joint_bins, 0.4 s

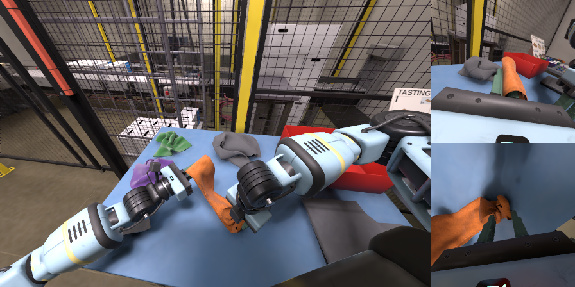R joints 118 41 -105 134 -105 77 -18, 358 -139 60, 8 4 -100, -92 -39 -9, 34. L joints 73 31 -70 104 -139 0 -169, 526 -56 145, 42 -90 5, -90 -43 -1, 4. Torso joints 404. Base. Head -14 40. Camera 197 -21 519, 74 -19 -65, -25 -97 0

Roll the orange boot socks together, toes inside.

144 151 139 114 167 125 89 108 128 128 128 128 128 128 128 1 128 128 128 128 128 128
